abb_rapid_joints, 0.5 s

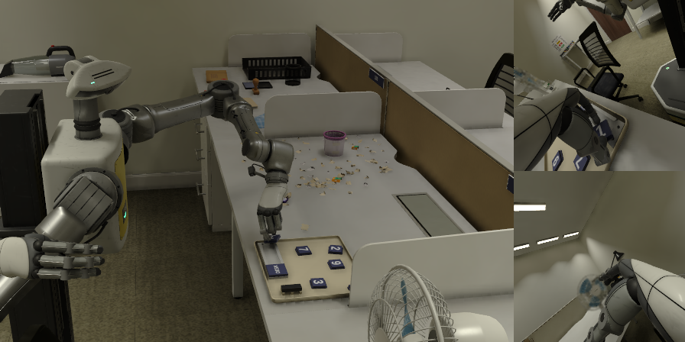R joints -43 30 106 118 -67 64 -137, 110 -596 355, 95 26 -18, 31 -90 31, 104, tips 9 -10 133, 25 112 135, 7 113 135, -11 113 131. L joints 84 52 -81 118 110 -43 -45, 522 2 38, 13 -11 -98, 42 90 -5, 14, tips 16 -30 123, 18 -71 124, 7 -48 70, -11 -46 62. Torso joints 526. Base. Camera 266 -1634 920, 12 92 -38, 99 -13 1
T_ROB_R: MoveAbsJ [-42.8,29.5,106.4,118.0,-67.2,63.7,-137.2], vmax, fine, tool0;
T_ROB_R: g_MoveTo 103.7;
T_ROB_R: Set_thumb [8.8,-10.0,133.1];
T_ROB_R: Set_index [24.9,112.3,134.9];
T_ROB_R: Set_middle [6.5,112.7,135.3];
T_ROB_R: Set_ring [-11.4,113.1,131.3];
T_ROB_L: MoveAbsJ [84.4,52.0,-81.0,118.4,110.1,-42.8,-44.8], vmax, fine, tool0;
T_ROB_L: g_MoveTo 14.0;
T_ROB_L: Set_thumb [16.2,-29.6,122.6];
T_ROB_L: Set_index [17.7,-71.4,123.9];
T_ROB_L: Set_middle [7.1,-48.1,69.6];
T_ROB_L: Set_ring [-11.5,-46.2,61.6];
Set_torso [526.1];
Set_base [0.0,0.0,0.0];

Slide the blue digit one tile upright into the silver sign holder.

T_ROB_R: Set_thumb [8.8,-9.9,133.1];
T_ROB_R: Set_index [24.9,112.2,134.9];
T_ROB_R: Set_ring [-11.4,113.0,131.4];
T_ROB_L: MoveAbsJ [83.8,44.3,-75.2,105.9,124.7,-63.1,-68.4], vmax, fine, tool0;
T_ROB_L: g_MoveTo 0.0;
T_ROB_L: Set_thumb [17.2,-35.4,121.3];
T_ROB_L: Set_index [18.6,-65.5,121.9];
T_ROB_L: Set_middle [7.0,-48.1,69.5];
T_ROB_L: Set_ring [-11.5,-46.3,61.7];
Set_base [-0.1,-0.1,0.0];
